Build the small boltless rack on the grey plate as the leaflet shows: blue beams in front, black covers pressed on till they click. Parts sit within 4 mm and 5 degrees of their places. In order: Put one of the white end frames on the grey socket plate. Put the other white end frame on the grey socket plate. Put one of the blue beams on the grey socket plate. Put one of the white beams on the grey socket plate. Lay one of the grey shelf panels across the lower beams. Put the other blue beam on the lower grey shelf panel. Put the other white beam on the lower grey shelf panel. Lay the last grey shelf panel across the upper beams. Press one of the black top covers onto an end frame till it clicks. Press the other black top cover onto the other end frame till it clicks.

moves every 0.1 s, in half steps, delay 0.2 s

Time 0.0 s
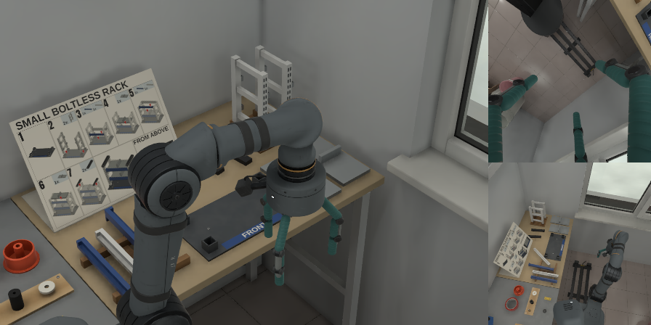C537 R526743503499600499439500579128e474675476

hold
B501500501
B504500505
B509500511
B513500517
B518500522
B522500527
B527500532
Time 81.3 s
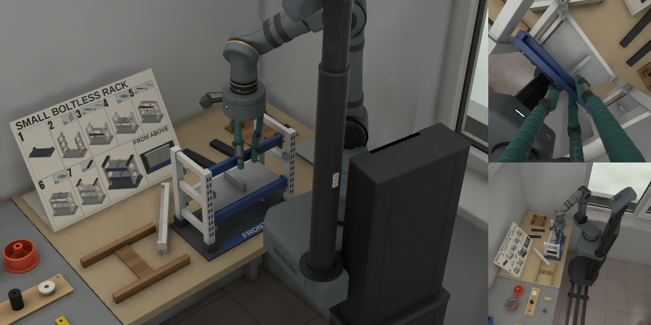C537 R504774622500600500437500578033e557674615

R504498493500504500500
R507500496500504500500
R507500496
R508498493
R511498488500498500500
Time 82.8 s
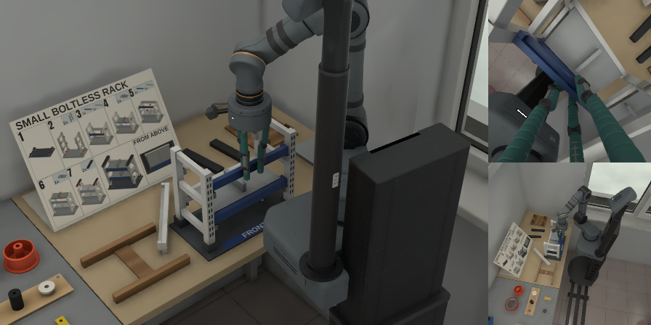C537 R507778617501600499437501578032e558674615

hold
R500502500500500500515
hold
hold
hold
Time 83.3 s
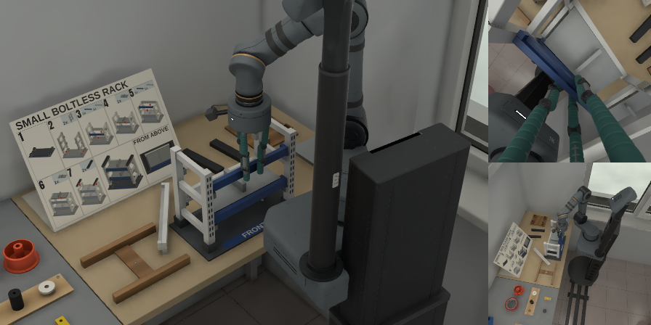C537 R507779617501600500437501578034e557674615

hold
hold
R500488500500500500503
R500466500
R500446500
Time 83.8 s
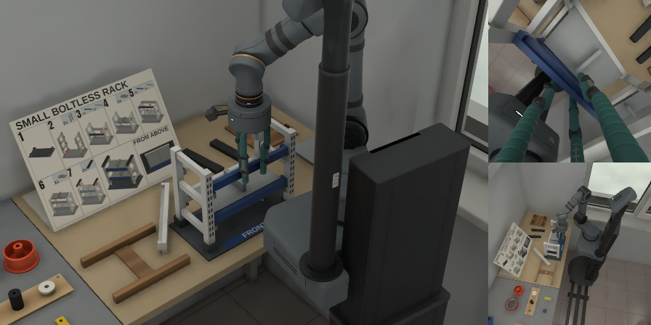C537 R507779617501600500437501578048e557674615

R500436500
R492434502
R476436505498502499500
R455440510
R434442516498502499500
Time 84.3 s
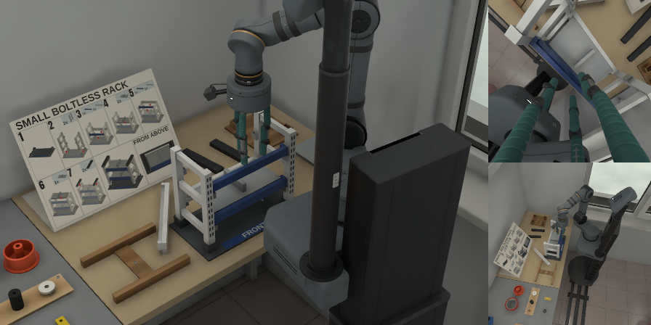C537 R506763617501600499437501578051e563674614

R418454519496504499500
R406472522496504499500
R399488525498504499500
R395498526498502501500
R399512525496502501500
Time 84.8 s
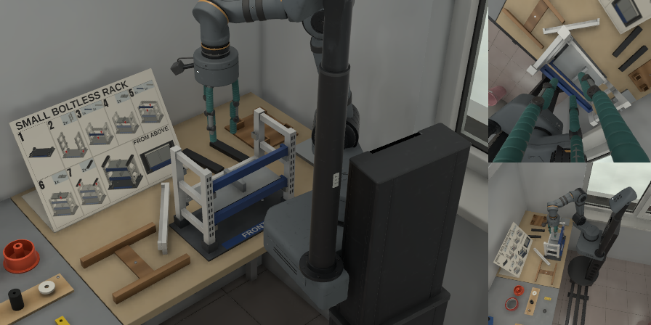C537 R486751622502600495440505580051e547674615

R405526523496504501500
R415546522
R428564518499504502500
R445580513497504503500
R461592510496504501500e462540520
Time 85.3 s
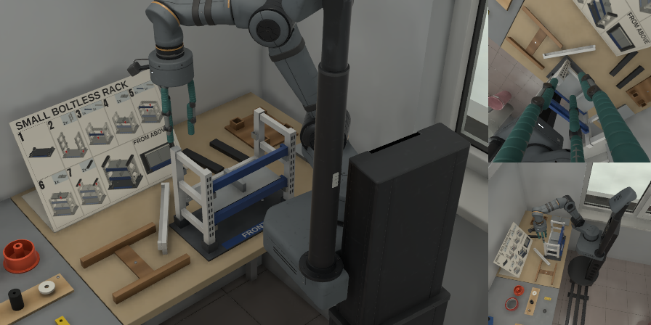C537 R462759628503600492442508581051e520681620

R473602508496504501500
R478606505497502503500
R480606504497502503500
R482606503497504503500
R484602503496504501500
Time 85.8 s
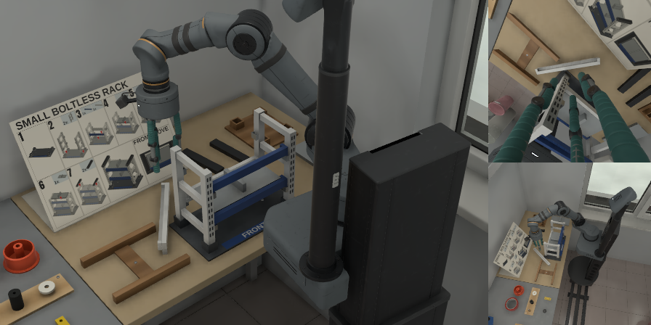C537 R453784630503599488444511582051e507692624

R488592502
R492572500499502502500
R498550501
R501528502
hold
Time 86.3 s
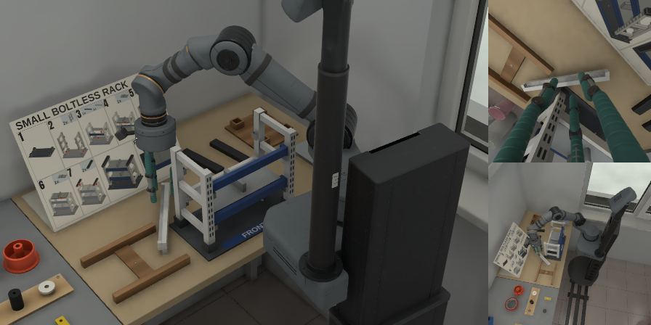C537 R450808630502599486446513583051e498703628

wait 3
R500500500
hold
hold
R499516498
R499530498
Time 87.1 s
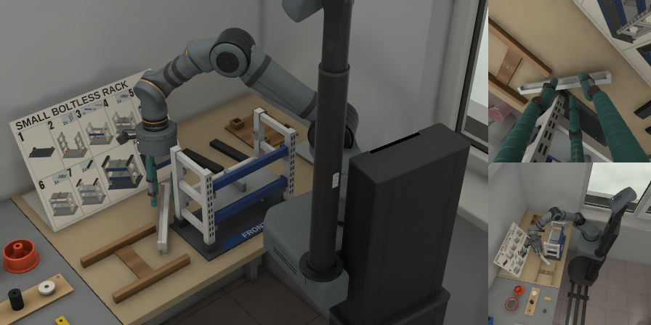C537 R450810630501599486446513583051e498705628

R499540498
R500542500
R500534500
R498522501
R500510500
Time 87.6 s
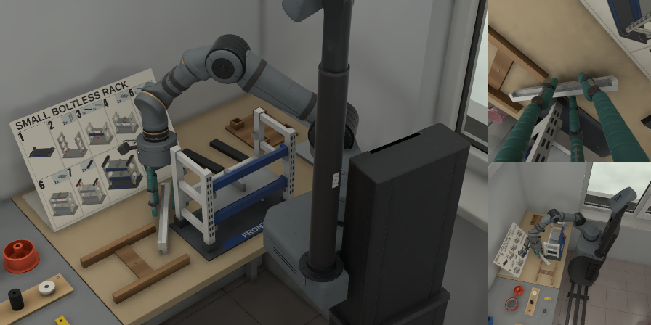C537 R450819630502599486446513583051e495709629

hold
R500500500
R499500498500500500460
R499500498500500500460
R500500500500500500460
R500500500500500500460
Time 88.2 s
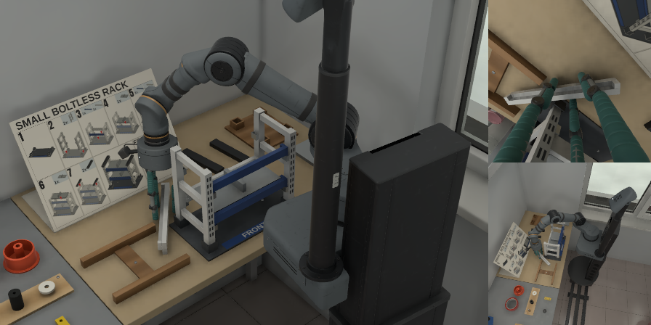C537 R450821630501599486446513583051e494711629

R500500500500500500460
hold
hold
hold
hold
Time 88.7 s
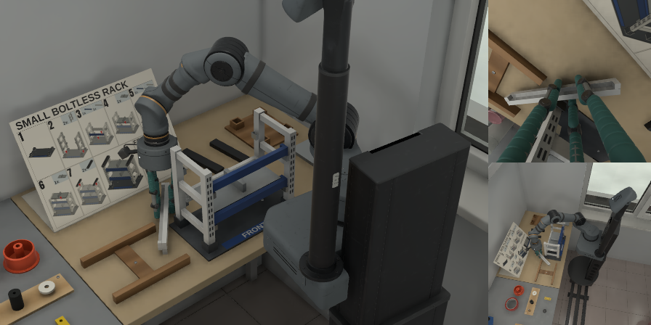C537 R450821630501599486446513583033e494711629

hold
R500474500
R501444502
R501414502
R502398499
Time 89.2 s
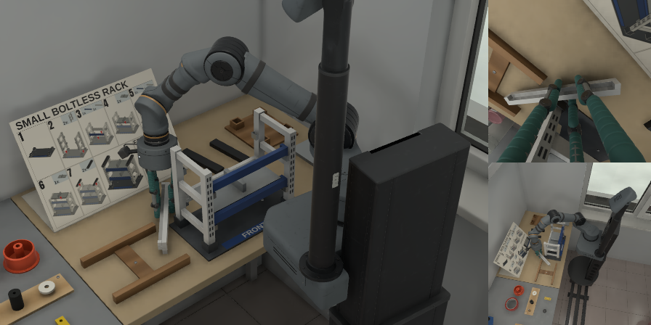C537 R450819630501599486446513583032e495709629

R500390500
R502390499
R500388500
R500390500
R500390500e514476491
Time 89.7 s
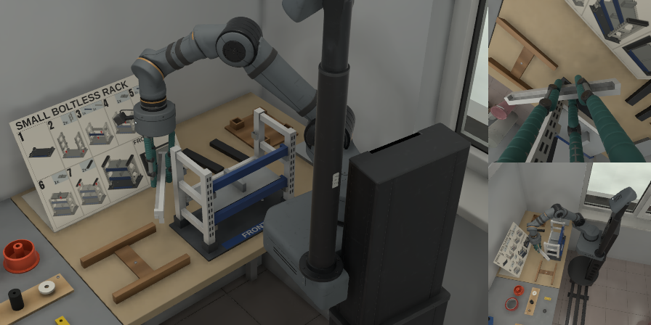C537 R450792630501599486446512583032e502696626

R502394499
R510408499499498498500
R516428497499492498500
R516450499500480500500
R516468499500468500500
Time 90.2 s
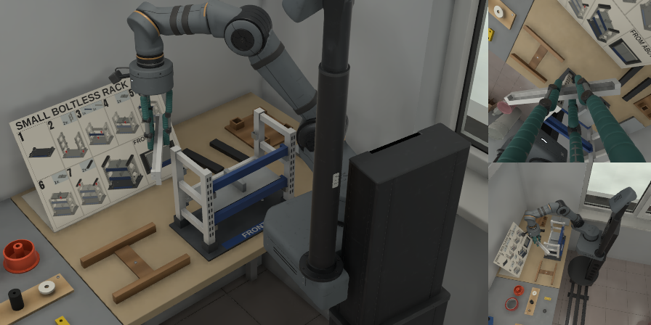C537 R451764630501599486446512583032e507688624

R516480499499464498500
R516482499499462498500
R518484499500462500500
R521486500500462500500
R523488499500462500500
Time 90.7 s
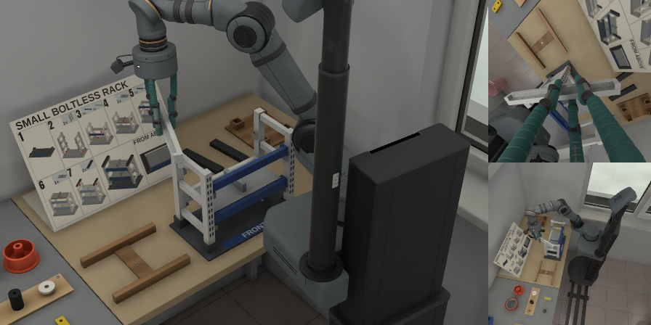C537 R455755630505599487425512565032e508686622

R523490499499464498500
R525492499499464498500
R524494497500462500500
R525494499500462500500
R525494499500462500500
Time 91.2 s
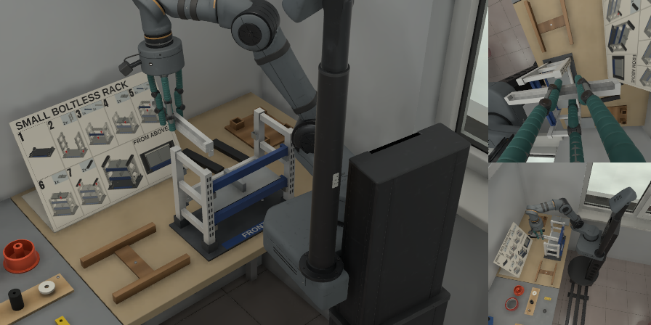C537 R461751630509599489407512535032e511684621

R525498499500464500500
R525498499502464499500
R525498499499462498500
R523498499499462498500
R523500499500464500500
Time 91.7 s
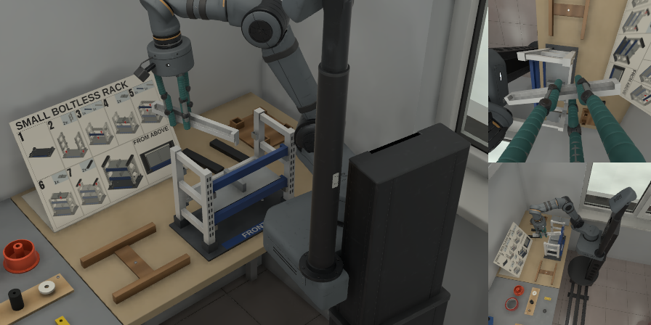C537 R468751629512599493401512500032e516681619

R525500499500464500500
R527498498500462500500
R525498499500462500500
R525500499499464498500
R523500499499464498500
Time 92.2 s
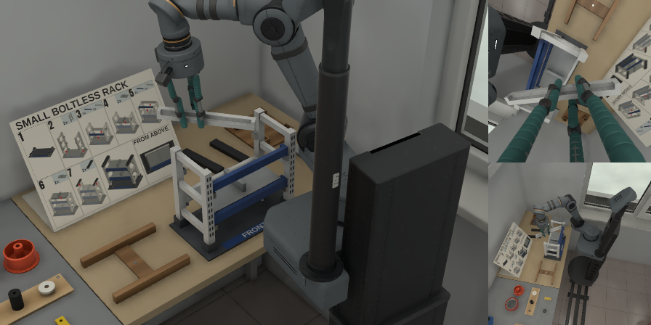C537 R474750629513599498407511465032e523679618

R523500499500462500500
R525498499500462500500
R525498499500464500500
R525500499499464498500
R523506499499462498500
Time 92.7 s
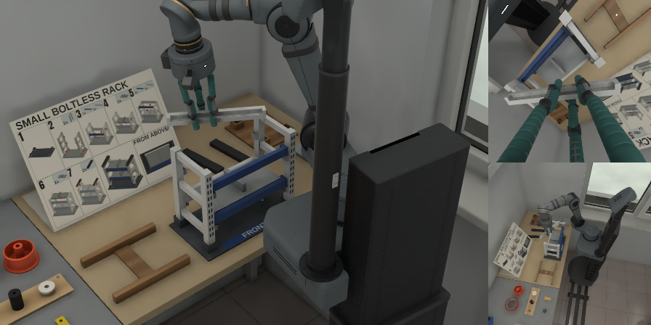C537 R481750629513599502425511434032e530677616

R521508500502462499500
R518514499500464500500
R516522499500466500500
R510542499499474498500
R504560501500484500500
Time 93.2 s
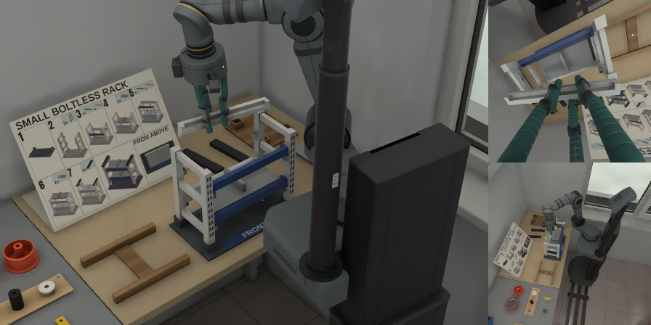C537 R487752629511599507453511413032e537676615

R500570500500494500500
R500572500
R500556500
R500536500
R500516500
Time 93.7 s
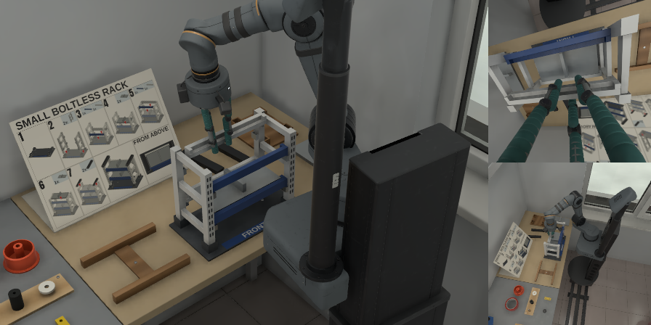C537 R488768629511599508465512407032e536676616

hold
hold
hold
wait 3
R499500502
R497500505500502500500
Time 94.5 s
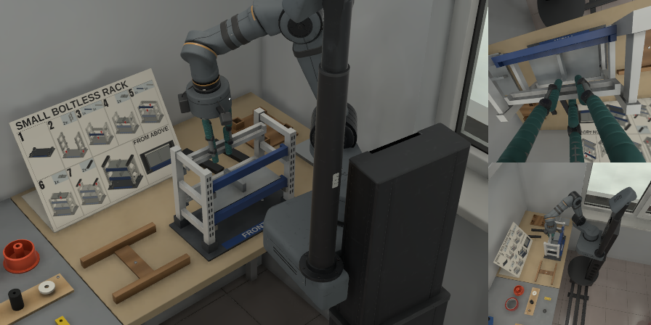C537 R488774629511599508465511407032e535677616

R494498508
R494498508500504500500
R493500504
R492500502502502499500
R490498507502500499500
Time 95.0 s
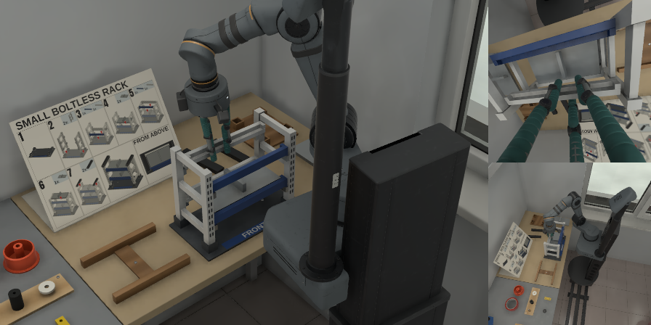C537 R487774630511599507463511408032e533677617

R491498511500498500500
R491500513500496500500
R493502512500496500500
R498508507500496500500
R501514502
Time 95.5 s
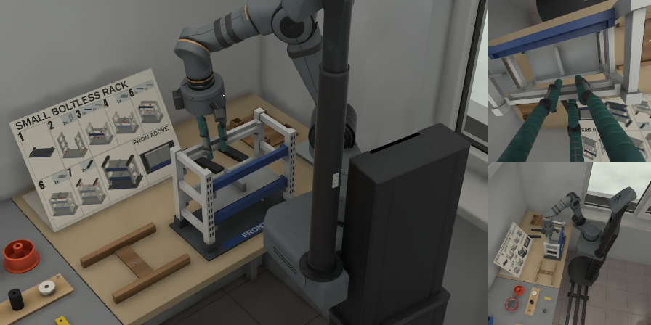C537 R484774633511599508465511407032e531678618

R500518500e497510505
R500520500
R502516499
R499510498
hold
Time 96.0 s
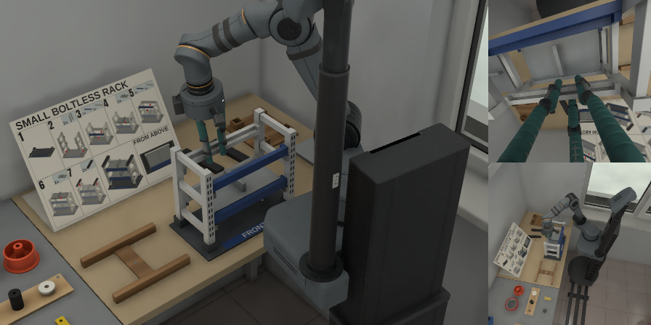C537 R484778633511599508465511407032e530680619

R502502499
hold
hold
R500502500498500501514
hold
R500500500
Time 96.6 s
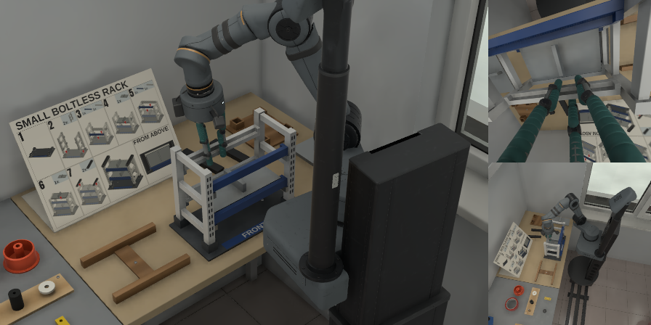C537 R484779633511599508465512407033e529680619

hold
R500496500
R500476500
R500452500
R502432501
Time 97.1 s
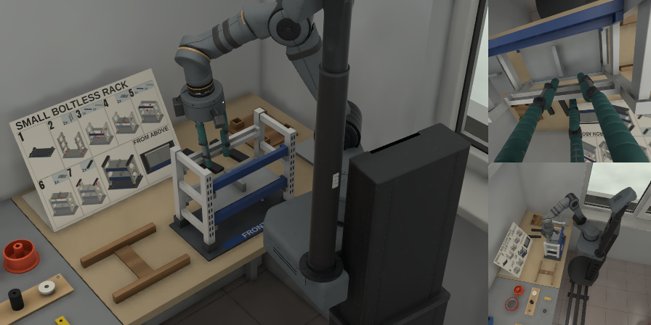C537 R484778633511599508465511407047e529680619

R508426506
R521430513500500500500
R534442523500500500493
R553460536
R570478545498500501500
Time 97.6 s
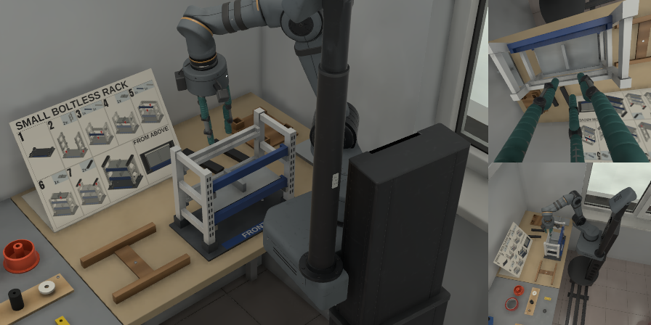C537 R487760635510599508466511407047e536677618

R583490552
R588498557499500502500
R589502558499502502500
R589506558
R589512558498500501500
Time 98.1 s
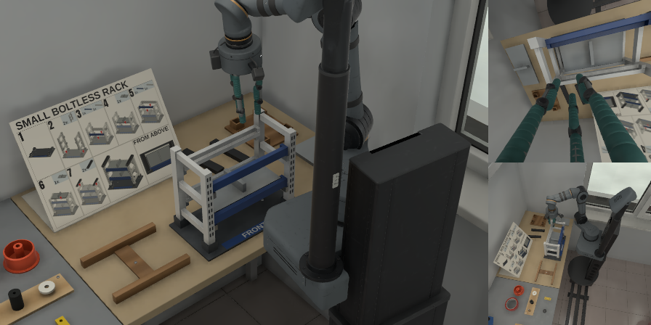C537 R508756648508600506465508407040e553675619

R588520557498500501500
R587530557498500501500
R583540554499500502500
R578550551
R574558551
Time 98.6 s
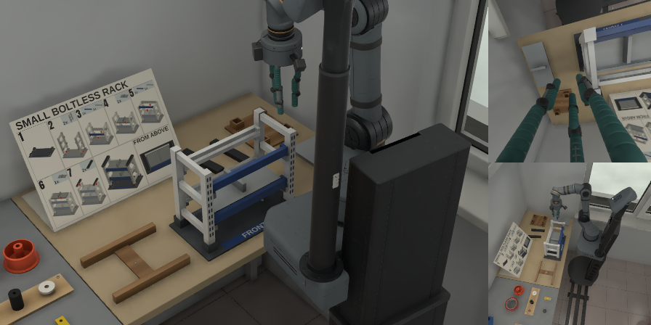C537 R531762664506600503465505406040e566675619

R568566546499500502500
R565574543
R560580540499502502500
R555584537
R553586536501500502500
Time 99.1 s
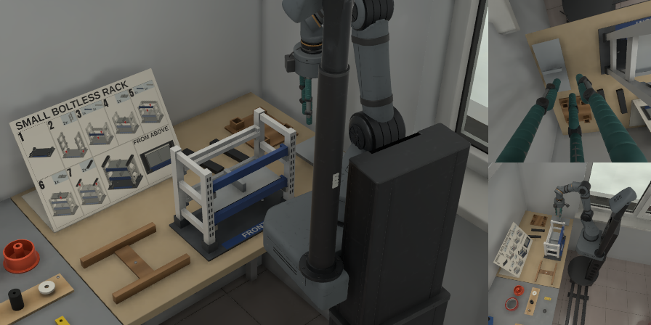C537 R551780676503600501465502406040e571677628

R550586535501500502500
R542582527501500502500e516538558
R529572520501500502500e515538548
R514554512
R504536505
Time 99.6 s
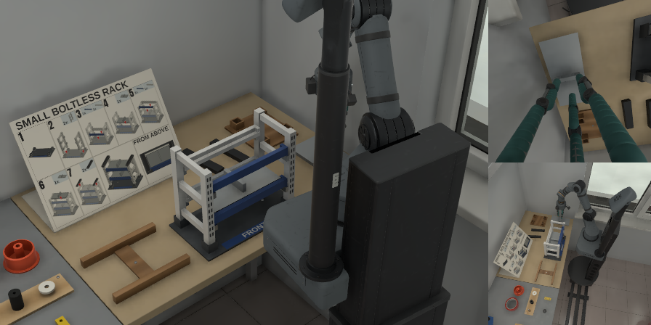C537 R564803685501600499464499407040e574685644

R498518501
hold
hold
hold
hold
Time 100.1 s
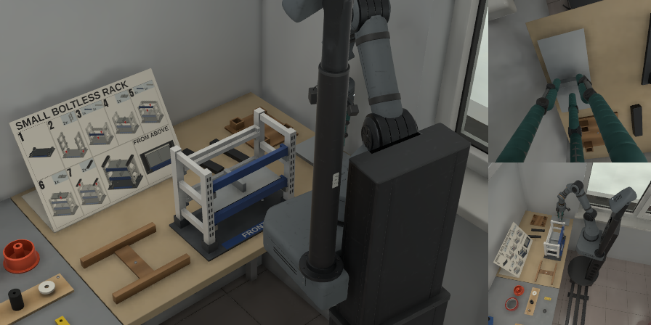C537 R565809686501600499464500407040e574689650

R498514501
R498528499
R498538499
R498540501
R500532500
R500520500
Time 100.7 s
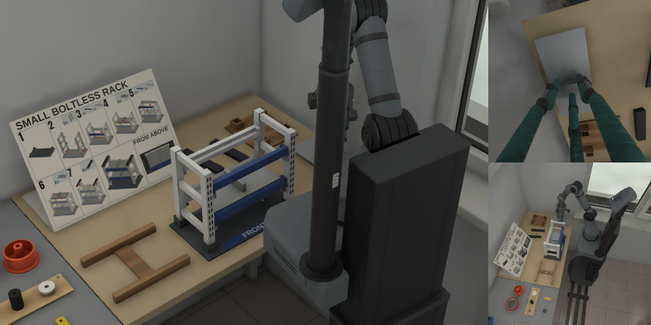C537 R565814685501600499464500407040e573692653

R500510500
hold
hold
R500500500500500500460
hold
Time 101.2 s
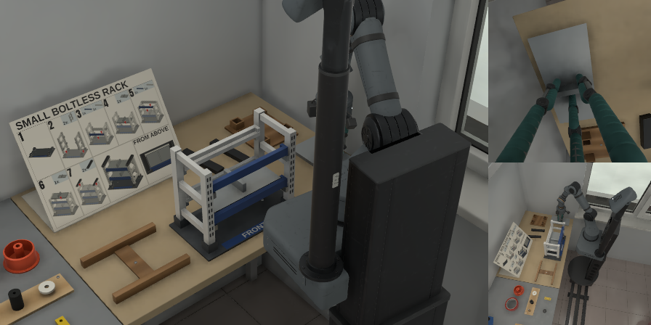C537 R564820685501600499464500407040e572695656

hold
hold
hold
hold
hold
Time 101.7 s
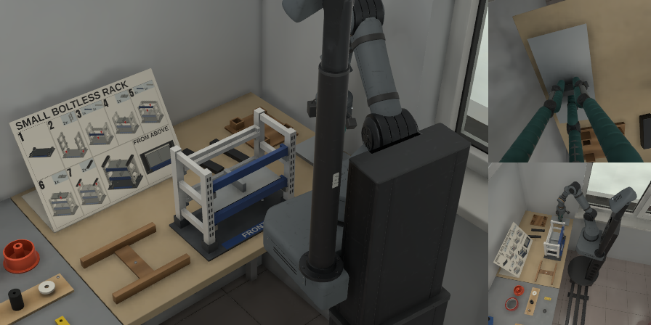C537 R564820685501600499464500407021e572695656

hold
hold
hold
R500472500
R497442497499504498500
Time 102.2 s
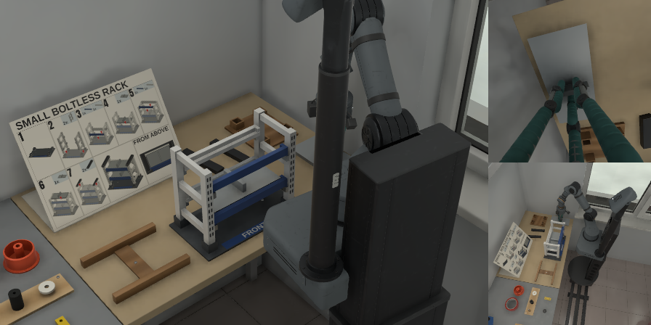C537 R564820685501600499464500407020e573695656

R486418488500512500500
R477404478500522500500
R469396474500532500500
R466396471500538500500
R463398469498538501500
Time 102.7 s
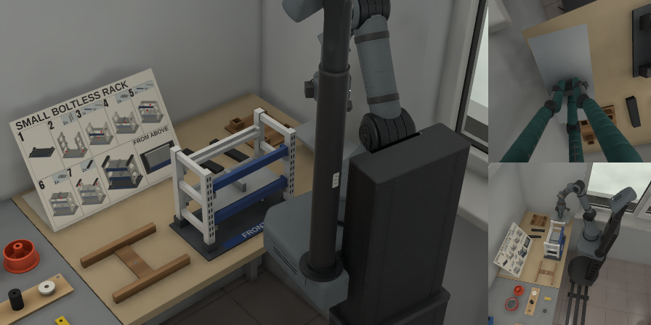C537 R561801683501600500453500412020e573686645

R463398469498538501500
R463398469500540500500
R463398469500540500500
R463396469498540501500
R461398468498540501500
